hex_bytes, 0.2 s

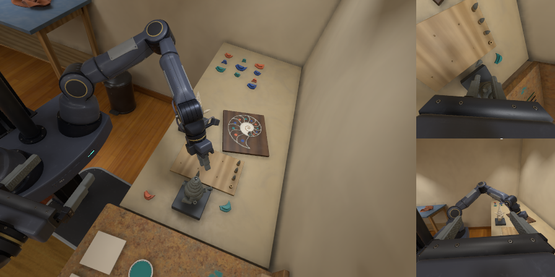R -239 434 215, 27 7 96, 96 2 -27, 110. L 88 720 418, 33 88 -33, 47 -46 -75, 25. Base. Camera 875, 11 79 60, 99 -14 0

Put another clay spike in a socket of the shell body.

7FF8047FF80080080000097180F9048538D3B44C5E800800800
